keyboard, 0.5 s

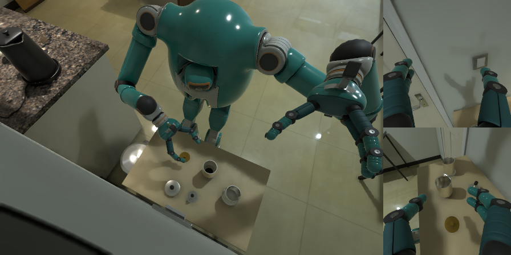R -21 699 275, 65 55 -52, -65 5 -76, 79, tips 0 -49 146, 12 47 147, -12 47 147. L 209 308 124, -53 7 -84, -80 29 53, 126, tips 0 75 145, 12 -74 147, -12 -74 147. Base. Camera 835, -1 88 47, 100 2 0

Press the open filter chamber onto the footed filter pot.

R> d40 f43 s13 e2 j4 z4
